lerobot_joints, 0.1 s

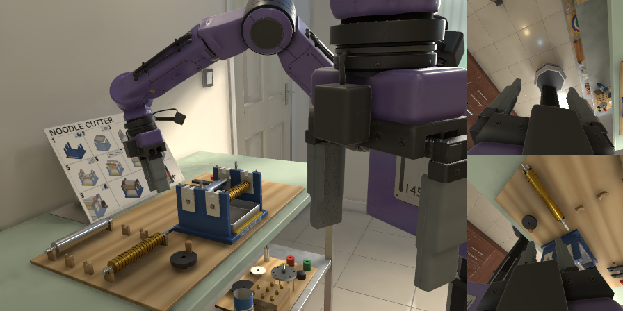R joints 138 0 -46 89 60 -92 -31, 450 -465 172, -13 20 -97, 7 -98 -21, 40. L joints 151 33 51 97 -8 -107 80, 461 158 317, 0 0 -100, 0 -100 0, 94. Torso joints 744. Base. Camera 673 349 456, -44 -86 -26, -89 46 -4
{"right_j1.pos": 138.4, "right_j2.pos": 0.1, "right_j3.pos": -45.6, "right_j4.pos": 88.7, "right_j5.pos": 60.2, "right_j6.pos": -92.0, "right_j7.pos": -30.9, "right_grip.pos": 42, "left_j1.pos": 150.8, "left_j2.pos": 32.5, "left_j3.pos": 50.9, "left_j4.pos": 96.6, "left_j5.pos": -8.4, "left_j6.pos": -107.1, "left_j7.pos": 79.6, "left_grip.pos": 100, "t1.pos": 743.5, "forward.pos": 0.0, "left.pos": 0.0, "turn_left.pos": 0.0}

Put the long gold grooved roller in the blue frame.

{"right_j1.pos": 130.5, "right_j2.pos": 4.6, "right_j3.pos": -39.7, "right_j4.pos": 79.8, "right_j5.pos": 57.3, "right_j6.pos": -84.4, "right_j7.pos": -51.0, "right_grip.pos": 42, "left_j1.pos": 150.8, "left_j2.pos": 32.5, "left_j3.pos": 50.9, "left_j4.pos": 96.5, "left_j5.pos": -8.3, "left_j6.pos": -107.2, "left_j7.pos": 79.6, "left_grip.pos": 100, "t1.pos": 743.3, "forward.pos": 0.0, "left.pos": 0.0, "turn_left.pos": 0.0}
